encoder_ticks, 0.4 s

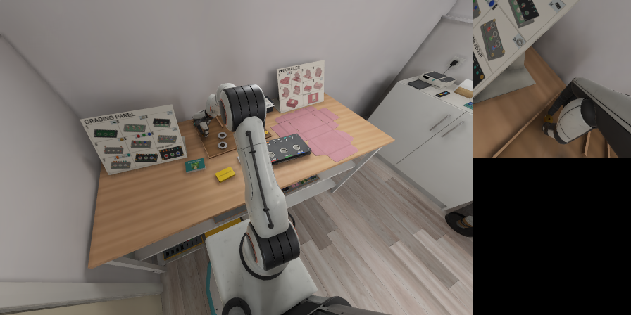R joints 5 40 86 33 29 -66, 790 21 41, 1 1 -100, 93 37 1, 8, tips 22 45 177, 22 86 179, 9 62 95, -14 59 84, -31 58 76. Torso joints 471. Base. Camera 12 126 731, 57 -25 -78, -40 -92 0
2102,2499,3026,2421,2380,1294,8,22,45,177,22,86,179,9,62,95,-14,59,84,-31,58,76,471,0,0,2048

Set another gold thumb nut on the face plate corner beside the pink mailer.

2155,2424,3048,2372,2461,1271,0,22,51,175,23,80,177,9,62,94,-15,59,84,-30,57,77,471,0,0,2048
